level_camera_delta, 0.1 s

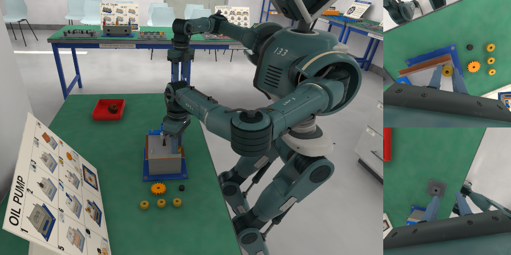R -32 415 1116, 0 100 0, 79 0 61, 40. L -27 526 723, 0 100 0, -40 0 -92, 24. Base. Camera 638, 2 52 85, 100 -4 0

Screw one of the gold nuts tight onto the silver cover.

R500500500 L500500500500500500515 B500500500
